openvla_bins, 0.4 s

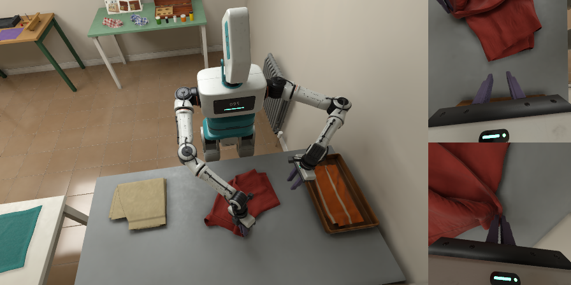R 149 445 1032, 18 78 60, 64 37 -68, 6. L 399 211 1067, -12 66 74, -13 -75 64, 39. Base. Camera 1143, -4 -57 -82

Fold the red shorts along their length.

128 131 131 128 128 128 23 128 128 128 128 128 128 77 128 128 128
